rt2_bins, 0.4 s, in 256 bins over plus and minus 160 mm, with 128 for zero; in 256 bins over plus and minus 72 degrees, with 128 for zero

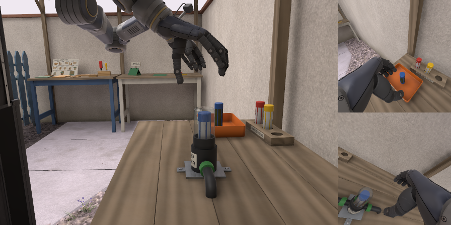R 438 -62 1112, 21 -1 -98, 96 -19 21, 80, tips 15 -1 124, 21 94 126, 4 95 126, -13 95 122, -28 96 107. L 476 316 1113, 44 -21 -87, -43 -90 0, 56, tips 15 -12 124, 21 -82 125, 4 -82 125, -12 -83 122, -27 -85 109. Base. Camera 371 -661 1156, -1 98 -22, 100 0 -2

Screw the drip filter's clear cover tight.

0 119 97 142 124 115 145 42 128 128 128 128 128 128 128 128 128 128 128 128 128 128 128 128 127 128 128 128 128 108 128 128 128 128 128 128 128 128 128 128 128 128 128 128 128 128 128 128
